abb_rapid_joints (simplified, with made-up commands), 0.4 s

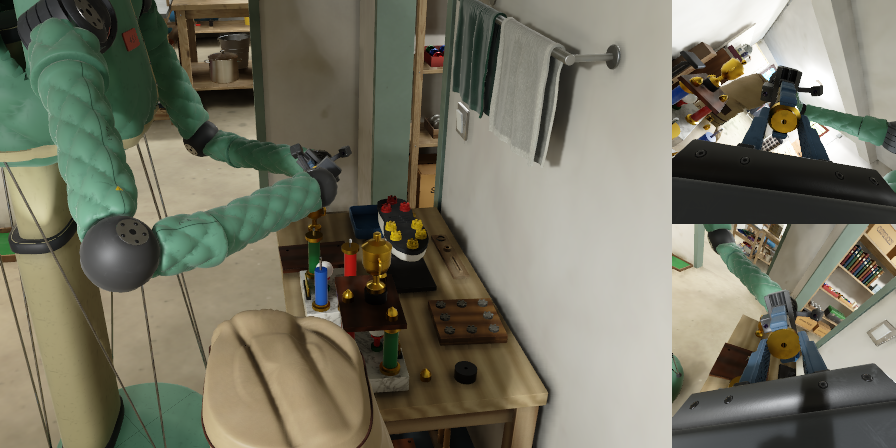R joints 33 60 -61 120 126 -34 -122, 570 -108 320, 3 96 -28, 71 18 68, 40. L joints 13 25 -42 107 132 -46 -49, 570 -94 316, -3 -96 29, -70 23 68, 40. Torso joints 947. Base. Camera 549 -1619 980, 4 88 -46, 100 -4 0
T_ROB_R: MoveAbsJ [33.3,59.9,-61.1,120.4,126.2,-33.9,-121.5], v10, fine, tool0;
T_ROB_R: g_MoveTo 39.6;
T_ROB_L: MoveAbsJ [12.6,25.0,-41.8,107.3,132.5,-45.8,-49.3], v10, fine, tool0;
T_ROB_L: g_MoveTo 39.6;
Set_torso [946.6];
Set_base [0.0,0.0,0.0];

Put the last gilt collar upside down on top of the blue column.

T_ROB_R: MoveAbsJ [33.2,59.9,-61.1,120.3,126.3,-34.0,-121.6], v10, fine, tool0;
T_ROB_R: g_MoveTo 29.9;
T_ROB_L: MoveAbsJ [12.6,25.0,-41.8,107.3,132.4,-45.8,-49.3], v10, fine, tool0;
T_ROB_L: g_MoveTo 55.6;
